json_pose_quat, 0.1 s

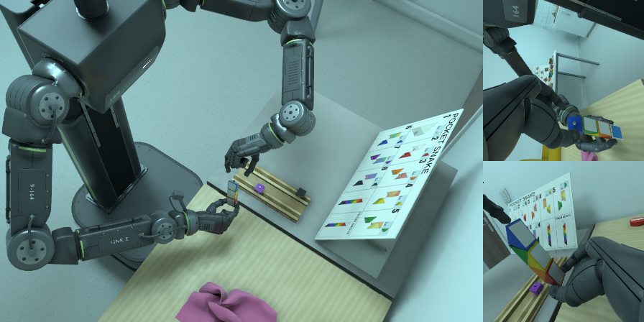R 452 -46 90, 0 89 -45, 99 5 10, 10, tips 13 23 104, 13 54 105, 5 38 53, -9 36 47, -18 35 43. L 437 -1 197, 12 -55 -83, 87 46 -18, 21, tips 12 -16 104, 12 -63 105, 5 -37 62, -8 -34 55, -18 -33 50. Base. Camera 700 -488 1292, -22 41 -88, 83 55 5
{"right": {"position": [0.452, -0.046, 0.090], "rotation": [0.351, -0.566, -0.634, -0.392], "gripper": 0.010, "thumb": [0.013, 0.023, 0.104], "index": [0.013, 0.054, 0.105], "middle": [0.005, 0.038, 0.053], "ring": [-0.009, 0.036, 0.047], "little": [-0.018, 0.035, 0.043]}, "left": {"position": [0.437, -0.001, 0.197], "rotation": [0.194, 0.474, 0.831, -0.217], "gripper": 0.021, "thumb": [0.012, -0.016, 0.104], "index": [0.012, -0.063, 0.105], "middle": [0.005, -0.037, 0.062], "ring": [-0.008, -0.034, 0.055], "little": [-0.018, -0.033, 0.050]}, "base": [0.000, 0.000, 0.000]}

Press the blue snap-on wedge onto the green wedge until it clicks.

{"right": {"position": [0.451, -0.046, 0.090], "gripper": 0.000, "thumb": [0.014, 0.037, 0.100], "index": [0.015, 0.040, 0.101], "ring": [-0.009, 0.035, 0.047]}, "left": {"position": [0.436, 0.000, 0.194], "rotation": [0.142, 0.262, 0.918, -0.264], "thumb": [0.013, -0.016, 0.104], "little": [-0.017, -0.033, 0.049]}}
